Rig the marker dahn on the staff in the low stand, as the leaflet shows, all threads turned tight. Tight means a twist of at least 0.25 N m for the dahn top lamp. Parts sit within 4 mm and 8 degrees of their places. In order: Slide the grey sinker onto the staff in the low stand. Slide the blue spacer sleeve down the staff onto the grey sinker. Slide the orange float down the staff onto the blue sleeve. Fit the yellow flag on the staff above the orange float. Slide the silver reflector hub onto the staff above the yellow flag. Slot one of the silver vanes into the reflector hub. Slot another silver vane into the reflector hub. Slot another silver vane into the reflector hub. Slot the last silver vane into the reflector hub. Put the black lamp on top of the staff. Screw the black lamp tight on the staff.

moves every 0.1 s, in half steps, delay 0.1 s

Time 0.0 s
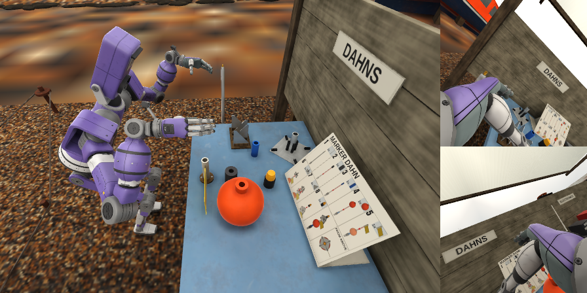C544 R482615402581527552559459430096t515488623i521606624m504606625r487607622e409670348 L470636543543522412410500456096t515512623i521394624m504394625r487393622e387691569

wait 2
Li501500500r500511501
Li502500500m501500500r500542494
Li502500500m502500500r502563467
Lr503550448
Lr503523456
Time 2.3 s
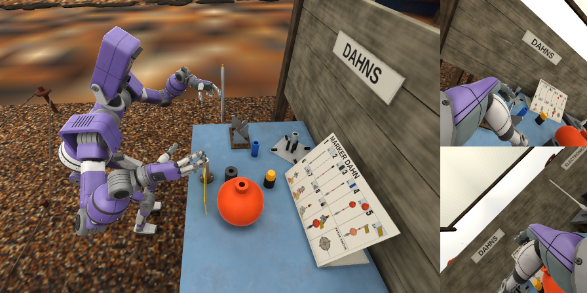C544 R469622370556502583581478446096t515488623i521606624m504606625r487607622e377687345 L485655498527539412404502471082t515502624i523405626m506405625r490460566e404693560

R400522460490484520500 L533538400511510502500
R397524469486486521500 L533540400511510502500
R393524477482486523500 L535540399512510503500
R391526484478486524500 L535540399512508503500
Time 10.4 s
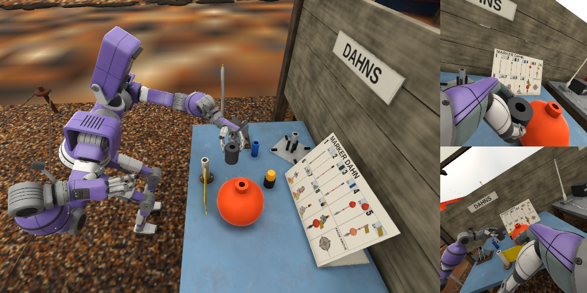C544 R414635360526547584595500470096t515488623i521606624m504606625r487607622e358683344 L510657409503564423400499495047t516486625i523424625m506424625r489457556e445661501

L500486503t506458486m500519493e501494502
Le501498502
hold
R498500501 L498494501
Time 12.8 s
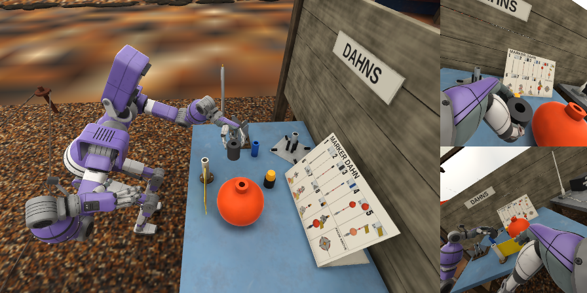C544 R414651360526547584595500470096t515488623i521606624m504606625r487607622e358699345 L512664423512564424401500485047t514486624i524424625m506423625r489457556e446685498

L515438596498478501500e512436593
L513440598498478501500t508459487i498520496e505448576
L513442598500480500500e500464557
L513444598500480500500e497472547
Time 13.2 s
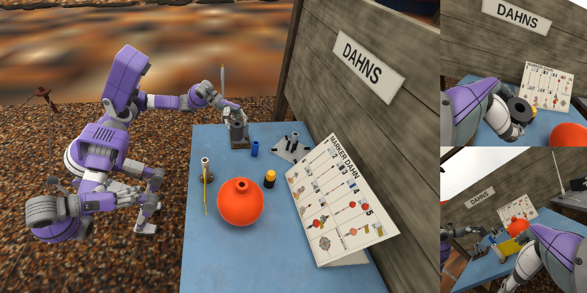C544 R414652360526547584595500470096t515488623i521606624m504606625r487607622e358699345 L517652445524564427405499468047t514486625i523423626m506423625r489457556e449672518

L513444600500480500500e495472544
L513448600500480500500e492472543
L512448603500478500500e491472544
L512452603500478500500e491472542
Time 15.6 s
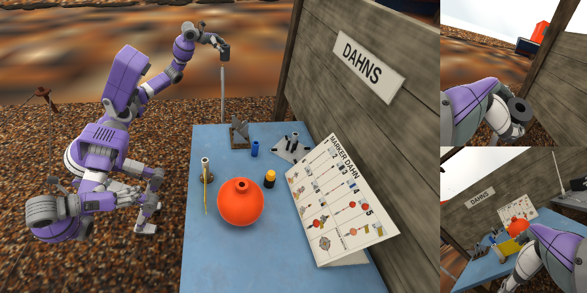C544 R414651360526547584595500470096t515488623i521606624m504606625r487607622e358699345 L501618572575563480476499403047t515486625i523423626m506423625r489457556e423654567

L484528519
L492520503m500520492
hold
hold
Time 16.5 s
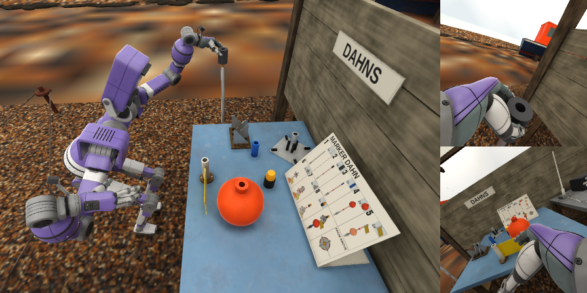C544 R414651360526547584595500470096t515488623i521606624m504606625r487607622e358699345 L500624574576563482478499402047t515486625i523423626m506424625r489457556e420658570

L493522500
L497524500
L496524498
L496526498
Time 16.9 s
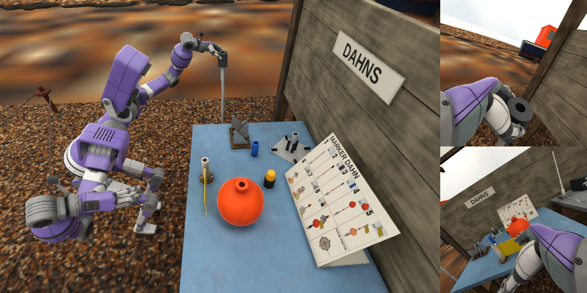C544 R414651360526547584595500470096t515488623i521606624m504606625r487607622e358699345 L499630574578561483479500402047t515486625i523424626m506424625r489457556e416665573

L497524500
L497528500e475518514
L496534501
L496548501
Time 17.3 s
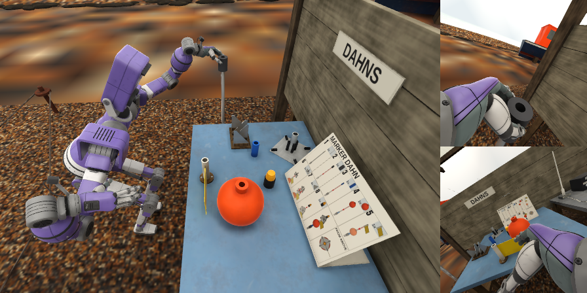C544 R414651360526547584595500470096t515488623i521606624m504606625r487607622e358699345 L499636574578561483479499402047t515486625i523424626m506424625r489457556e413667574

L497564500
L497580500
L497588500e446530521
L497594500e443522520
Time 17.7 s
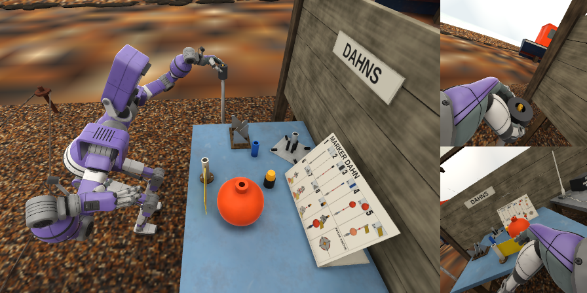C544 R414651360526547584595500470096t515488623i521606624m504606625r487607622e358699345 L499653574578561483479500402047t515486625i523424626m506424625r489457556e402676579

L497592500e443518517
L496590501e450512513
L497590500e456510511
L497590500
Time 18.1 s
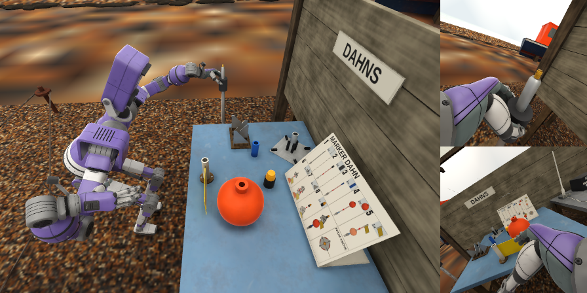C544 R414651360526547584595500470096t515488623i521606624m504606625r487607622e358699345 L499675574578561483479500402047t515486625i523424626m506424625r489457556e392679582

L497590500
L497594500
L498592501
L498590501e486526495
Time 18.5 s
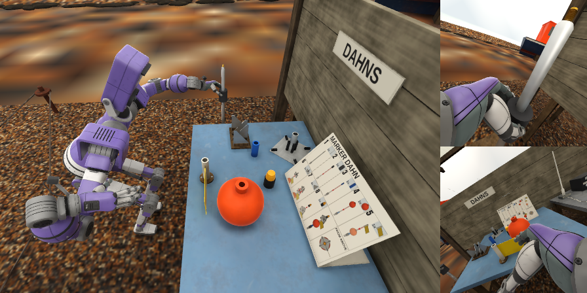C544 R414651360526547584595500470096t515488623i521606624m504606625r487607622e358699345 L499693574578561483479500402047t515486625i523424626m506424625r489457556e387682582

L497592500e490530493
L497592500e492536489
L497592500e494540485
L498590501e496544481
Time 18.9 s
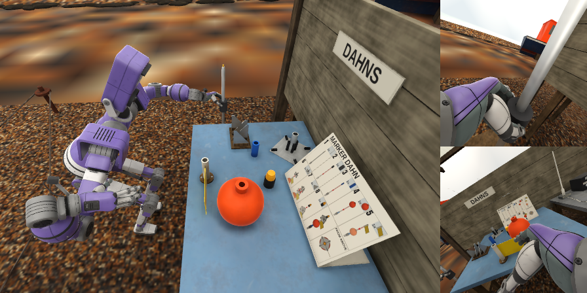C544 R414651360526547584595500470096t515488623i521606624m504606625r487607622e358699344 L499714574578561483479499402047t515486625i523424626m506424625r489457556e385690580

L497592500e496548478
L497590500502500499500e496548475
L497590500e498548471
L498592501e502550469
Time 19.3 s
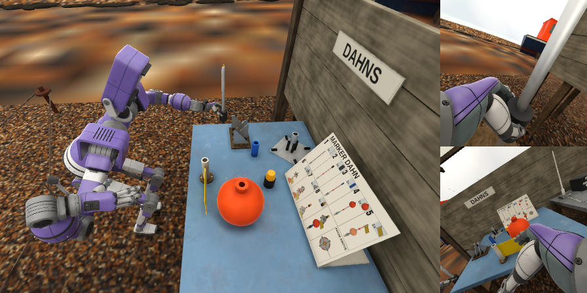C544 R414651360526547584595500470096t515488623i521606624m504606625r487607622e358699345 L500737575578561483478500402047t515486625i523424626m506424624r489457556e384702574

L499594498e504550465
L497590500e507548462
L497590500e509548458
L498590501e512546456
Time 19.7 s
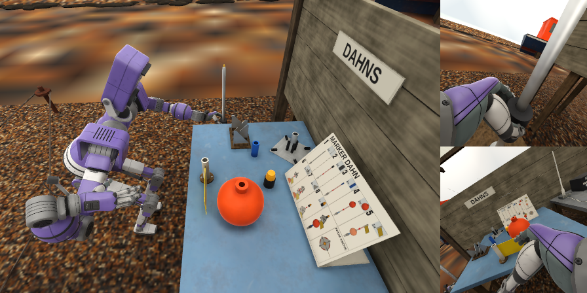C544 R414651360526547584595500470096t515488623i521606624m504606625r487607622e358699345 L500758574578561483478500402047t515486625i523424626m506424624r489457556e385713565

L500588500e515544454
L500576500e518536457
L497560500e515530464
L500540500e513522470
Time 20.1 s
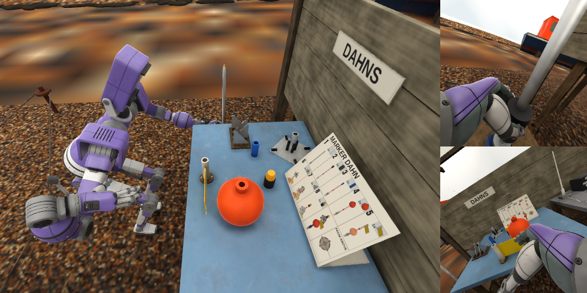C544 R414651360526547584595500470096t515488623i521606624m504606625r487607622e358699345 L500775574577561483478500402047t515486625i523424626m506424624r489457556e387720558

L500528500
L498518501
L498516501e506516478
L500512500t506458487
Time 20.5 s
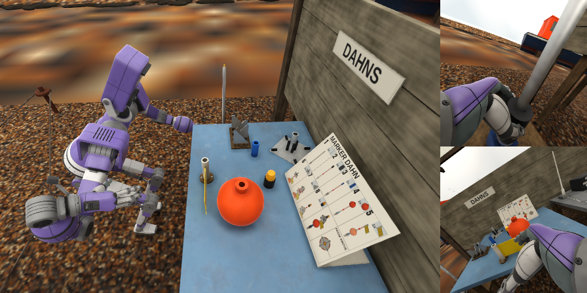C544 R414651360526547584595500470096t515488623i521606624m504606625r487607622e358699345 L500783574578561483478500402047t515486625i523424626m506424624r489457556e390724552

hold
hold
hold
hold
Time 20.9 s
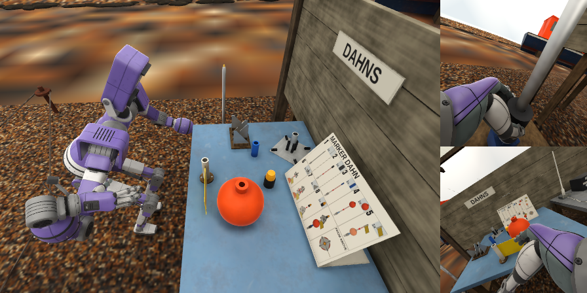C544 R414651360526547584595500470096t515488623i521606624m504606625r487607622e358699345 L500786574578561483479500402047t515486625i523424626m506424624r489457556e390725549

L500500500t505464490i499517496m499517494
Lt502484498i500507499m500507498
Lt500501500i500499500m501500500
Lt500501500m501499500
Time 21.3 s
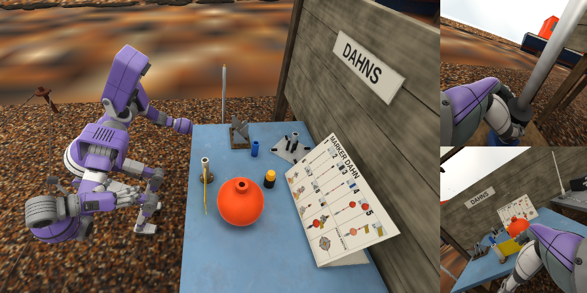C544 R414651360526547584595500470096t515488623i521606624m504606625r487607622e358699345 L500786575578560483479500402049t515487625i523424626m506424624r489457556e391726549

Lt500501500i500498500m500498500
Lt501501500i500498500m500498500
Lt501503499i500495500m500496500
Lt501508500i500491500m500490501r500502504
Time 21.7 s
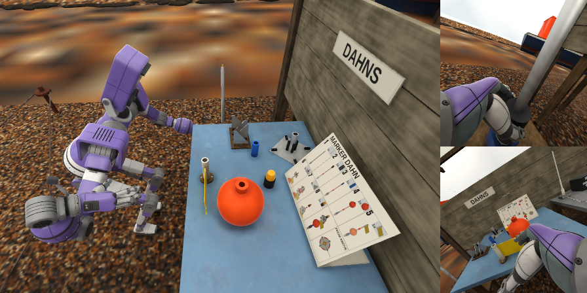C544 R414651360526547584595500470096t515488623i521606624m504606625r487607622e358699345 L500785574578560483479500402054t515490625i523421626m507421624r489457556e391725549

Lt500510500i500487500m500485501r500501505
Lt500510500i501487500m500485501r500501505
L500500500m500492500r500501505
Lm500498500r500501504
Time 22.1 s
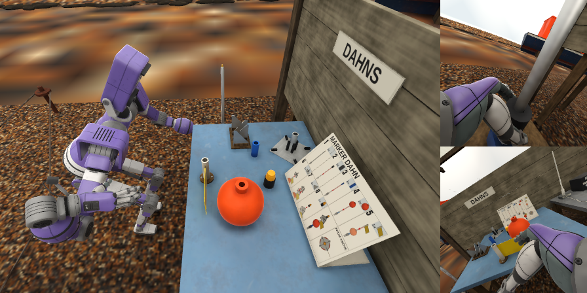C544 R414651360526547584595500470096t515488623i521606624m504606625r487607622e358699345 L500786575578560483479500402080t515501624i523406626m507405626r489458561e391726549

Li500500499r501501504
L491492502
L478482504
L462470509t500499500
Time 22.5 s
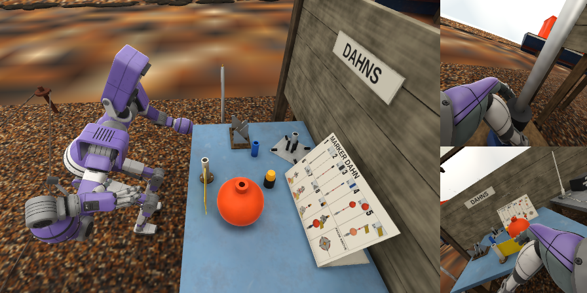C544 R414651360526547584595500470096t515488623i521606624m504606625r487607622e358699345 L499784575578560483479500402083t515503624i524405625m507404626r490459566e388725551

L450460513
L444450515
L444446512e437460552
L447432509e440448557
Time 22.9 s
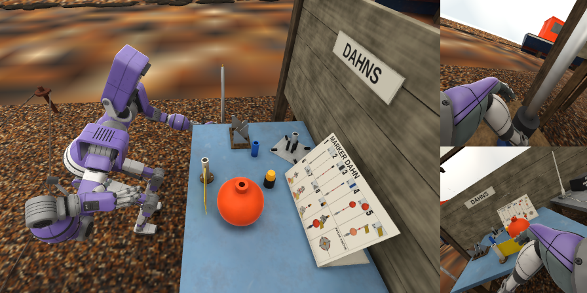C544 R414651360526547584595500470096t515488623i521606624m504606625r487607622e358699345 L489777577578561483479500402082t515502624i524405625m507404626r490459566e378721558

L457420502500504500500t500497500i500504500m500501499e450438557
L475416476501512502500t500494500i500507500m500507499e468432554
L496422448501522502500t500494500i500507500m500511499e490436547
L513428430502530503500t500494500i500507500m500505500e508440541
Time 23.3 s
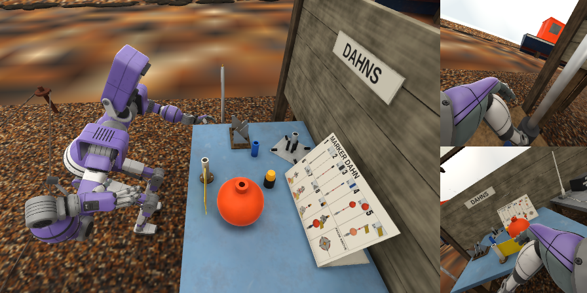C544 R414651360526547584595500470096t515488623i521606624m504606625r487607622e358699345 L480759575576561479473501404073t515498624i524410625m507409625r490459566e367706572

L520432423504532505500t500494500m500505500e522444536
L524430422504532505500t500494500i500504500e528448531
L525428424502530503500t500499500i500501500m500501500e532450526
L527422430501526502500t500499500m500501500
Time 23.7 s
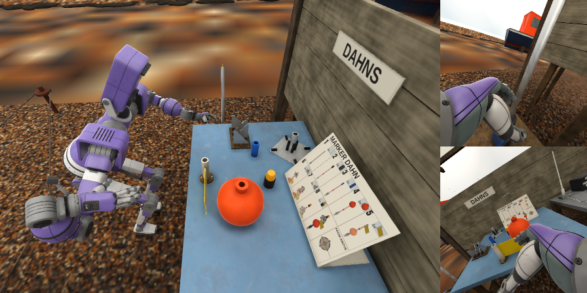C544 R414651360526547584595500470096t515488623i521606624m504606625r487607622e358699345 L484745558568564465453502412060t515491624i524416625m507415625r490459566e373695579

L527418435501522502500
L527418442501518502500
L531412444501516502500
L533410448501514502500
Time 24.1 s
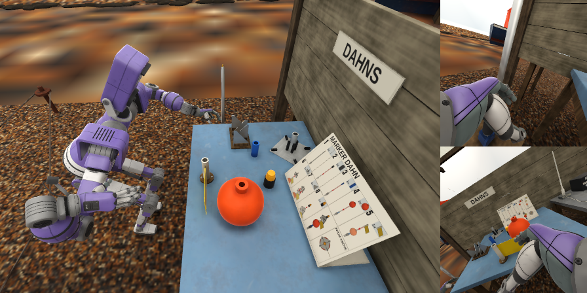C544 R414651360526547584595500470096t515488623i521606624m504606625r487607622e358699345 L489727544561565456440502420060t515491624i524416625m507416625r490459566e380689581

L533410450501512502500
L531408452500512500500e551498492
L531408452500512500500e558500487
L530408450500512500500e564504479
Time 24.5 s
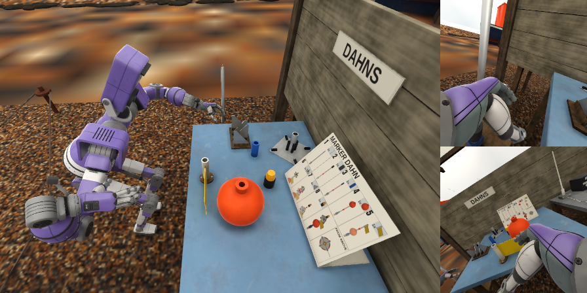C544 R414651360526547584595500470096t515488623i521606624m504606625r487607622e358699345 L496708533557566451433502426060t515491624i524416625m507416625r490459566e391689579

L531412452502510499500e568506474
L536412448503512500500e579500469
L538416444501514502500e584494462
L545422437501518502500e588490454
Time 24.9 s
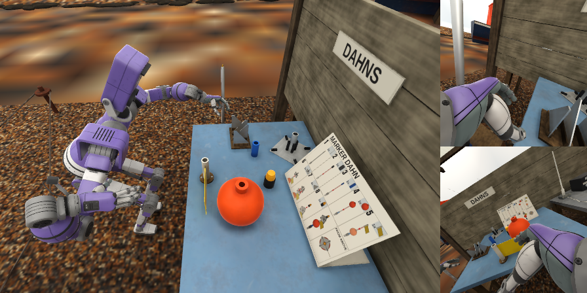C544 R414651360526547584595500470096t515488623i521606624m504606625r487607622e358699345 L503690522552567447427503432060t515491624i524416625m507416625r490459566e407689572

L549432431503520500500e587484450
L555442427504522502500
L557454425504524502500
L560466420504526502500
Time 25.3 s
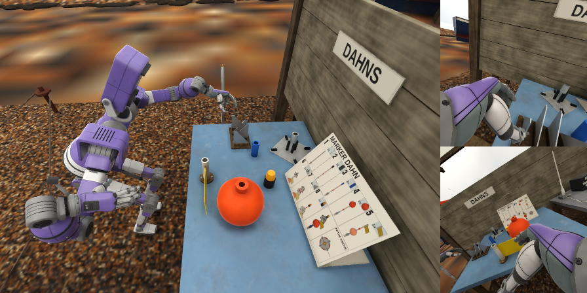C544 R414651360526547584595500470096t515488623i521606624m504606625r487607622e358699344 L513676507542570442418503444060t515491624i524416625m507416625r490459566e426685560

L562476416504526502500
L563488413504524502500
L561498412504522502500
L557514413502516503500
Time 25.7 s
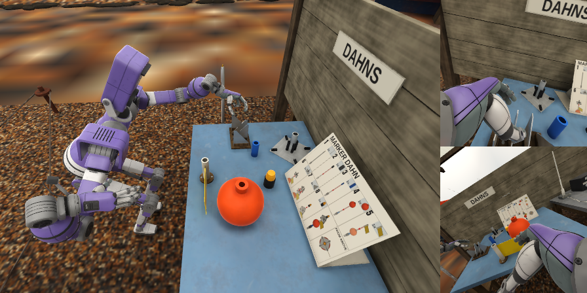C544 R414651360526547584595500470096t515488623i521606624m504606625r487607622e358699344 L526672489529572437408502460060t515491624i524416625m507416625r490459566e439680544

L551526412502512503500
L545534419501508502500e528490434
L536536431500506500500
L526532451500502500500
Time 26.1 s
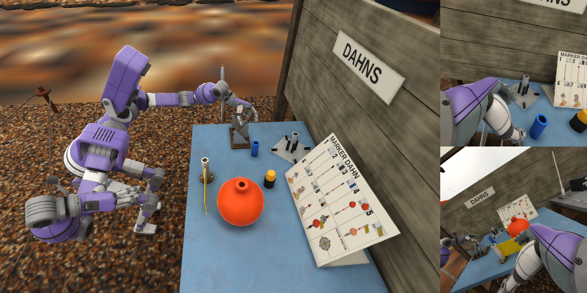C544 R414651360526547584595500470096t515488623i521606624m504606625r487607622e358699344 L534676473521574436405500469060t515491624i524416625m507416625r490459566e445678532

L518526467
L508514481
hold
hold
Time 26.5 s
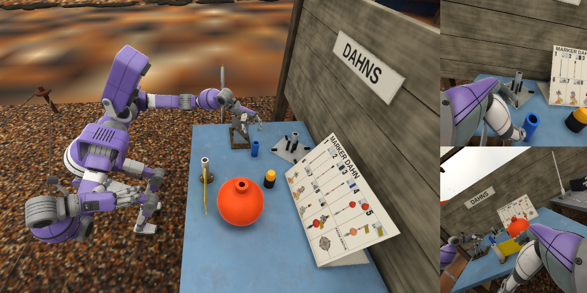C544 R414651360526547584595500470096t515488623i521606624m504606625r487607622e358699345 L538681464520574436405500470060t515491624i524416625m507416625r490459566e447678525

L501502502500500500500
hold
hold
L502508493
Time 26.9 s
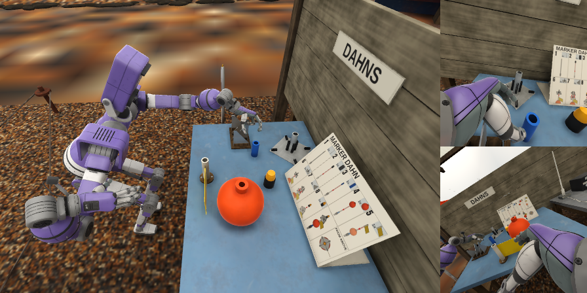C544 R414651360526547584595500470096t515488623i521606624m504606625r487607622e358699345 L538681465520574436405500470060t515491624i524416625m507416625r490459566e447678525

L505520484
L508534471
L511542464
L510546460
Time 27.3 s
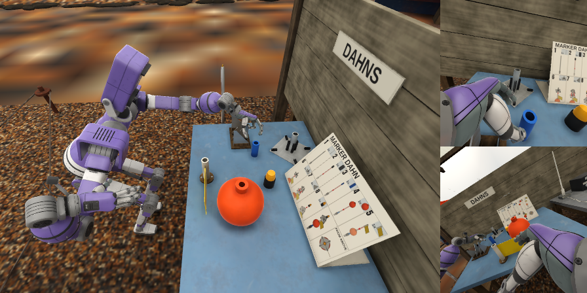C544 R414651360526547584595500470096t515488623i521606624m504606625r487607622e358699345 L540686460520574436405500470060t515491624i524416625m507416625r490459566e447679523

L510544463
L510536470500500500500
L508528477
L505516486
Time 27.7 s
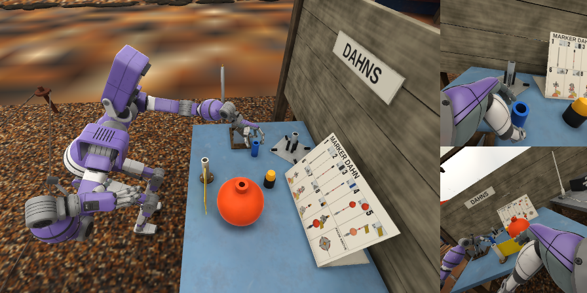C544 R414651360526547584595500470096t515488623i521606624m504606625r487607622e358699345 L542695453520574436405500470060t515491624i524416625m507416625r490459566e447682515

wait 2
Lt500498500i500502500m500501500
Lt500495500i500506500m500505500
Lt500495500
Lt500495500i500505500m500505500
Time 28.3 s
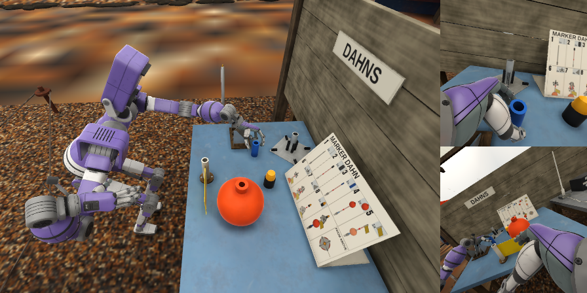C544 R414651360526547584595500470096t515488623i521606624m504606625r487607622e358699345 L542696452520574436405500470056t515489624i524418625m507417625r490459566e447683514

Lt500496500i500504500m500504500
Lt500496500i500504500m500504500
Lt500496500i500504500m500504500
Lt500496500i500504500m500504500
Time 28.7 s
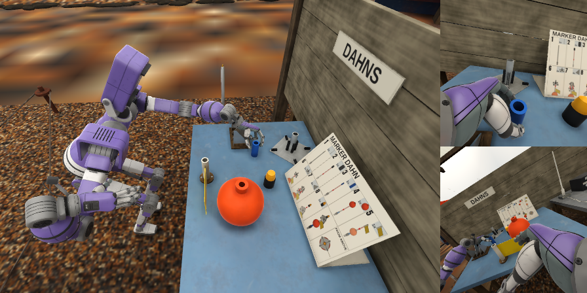C544 R414651360526547584595500470096t515488623i521606624m504606625r487607622e358699345 L542696452520574436405500470044t515483624i524424625m506423625r490459566e447683514

Lt500496500i500504500m500504500
Lt500496500i500504500m500504500
Lt500496500i500504500m500504500
Lt500496500i500503500m500504500
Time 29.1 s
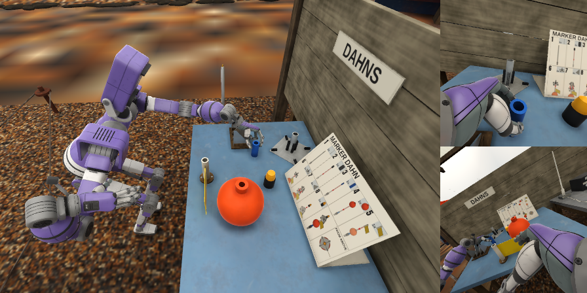C544 R414651360526547584595500470096t515488623i521606624m504606625r487607622e358699345 L542696452520574436405500470034t515478624i524430625m506429625r490459566e447683514

Lt500501500i500501500m500504500
Li500499500m500504500
Lt500495499i500501500m500501500
Lt501478495i499509498m500506498r500500498
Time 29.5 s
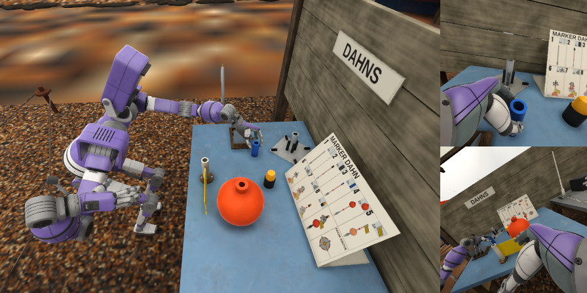C544 R414651360526547584595500470096t515488623i521606624m504606625r487607622e358699345 L542696452520574436405500470032t515479624i524431625m506433625r490459566e447683514

Lt502469490i498514496m499510495r500500497
Lt502473491m499512495
Lt503473491i498515496m499514494r500500497
Lt503473491r500500497
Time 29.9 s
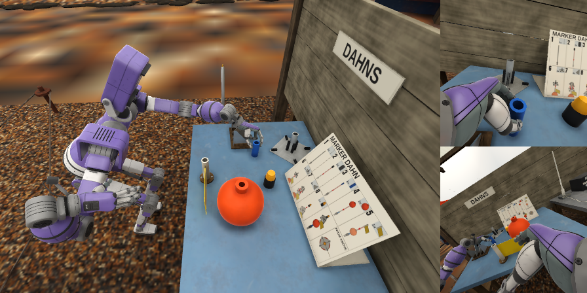C544 R414651360526547584595500470096t515488623i521606624m504606625r487607622e358699345 L542696452520574436405500470027t515474624i523431625m506432625r490459563e447683514

Lt503472490m500515494
Li499516495r499500497
Lt503470489
Li498516495m499516494r500499497
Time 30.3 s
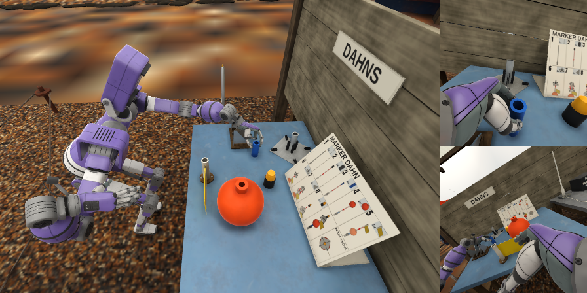C544 R414651360526547584595500470096t515488623i521606624m504606625r487607622e358699345 L542696452520574436405500470027t515474624i524432625m506432625r490459560e447683514

Lt503469488i497516495
L500502500t504468488i497517495m499517493r500499498
Lr500499499
Lt504467487r500499499
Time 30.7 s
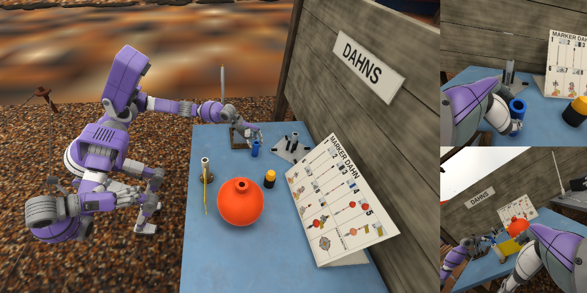C544 R414651360526547584595500470096t515488623i521606624m504606625r487607622e358699345 L542696452520574436405500470027t515474624i523432625m506432625r490458557e447683514

Lt504465486i498519494m499518492r500499499
Lt504463485m499519492
hold
L500496500
L501482502
L502462499
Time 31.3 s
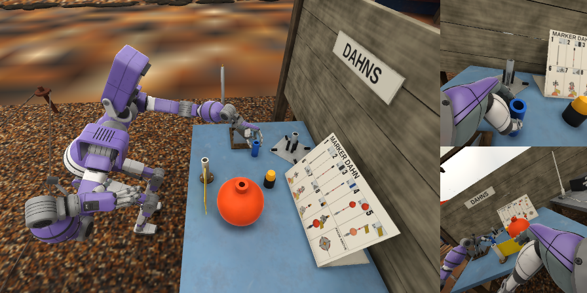C544 R414651360526547584595500470096t515488623i521606624m504606625r487607622e358699345 L542695452520574436405500470027t515474624i524432625m506433625r490457556e447682514

L502442499
L500426503e510454500
L497408510
L491406524502498499500
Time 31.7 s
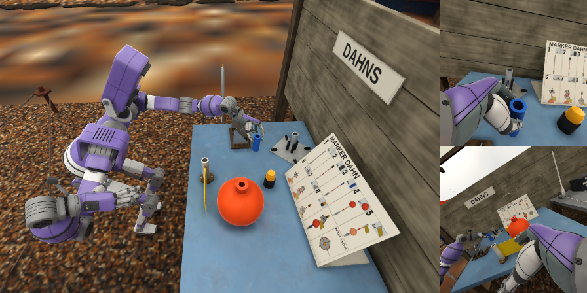C544 R414651360526547584595500470096t515488623i521606624m504606625r487607622e358699345 L542680453520574436405500470027t515474624i524432625m506433625r490457556e449673514

L483408548
L476420568500496500500
L473428575498496501500
L473430578500496500500
